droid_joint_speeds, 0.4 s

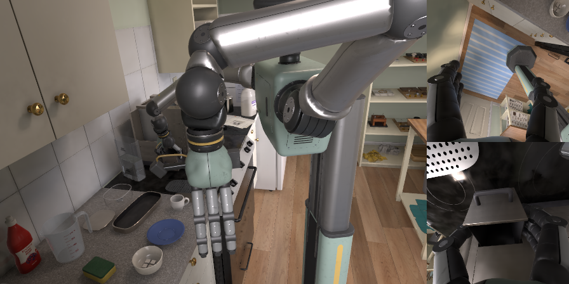R joints 96 48 -129 76 -71 0 143, 519 -511 109, -11 -29 -95, 91 -41 2, 81, tips 0 -52 145, 23 46 146, 0 46 146, -23 47 146. L joints 15 134 -9 122 -72 41 -151, 327 462 447, 0 0 -100, 0 -100 0, 126, tips 0 76 145, 23 -74 147, 0 -74 147, -23 -74 147. Torso joints 931. Base. Camera 326 895 790, -2 -91 -41, -99 6 -9

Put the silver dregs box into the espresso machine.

[0.01, 0.00, -0.03, 0.00, 0.02, 0.01, 0.00, 0.47, 0.000, -0.056, 0.004, 0.000, 0.033, 0.003, 0.000, 0.033, 0.002, 0.000, 0.033, 0.002, 0.00, 0.00, 0.00, 0.00, 0.00, 0.00, 0.00, 0.00, 0.000, 0.000, 0.000, 0.000, 0.000, 0.000, 0.000, 0.000, 0.000, 0.000, 0.000, 0.000, 0.000, 0.000, 0.000, 0.000]
